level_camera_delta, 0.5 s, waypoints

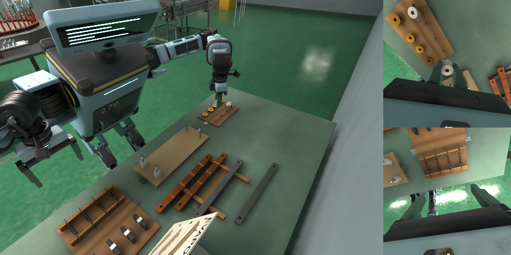R -392 466 373, 1 100 -1, -62 0 -79, 110. L 117 548 829, 0 100 1, 11 1 -99, 25. Base. Camera 674, -1 65 76, 100 2 0

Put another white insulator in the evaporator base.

R500500500 L421518383499500500496 B500500500
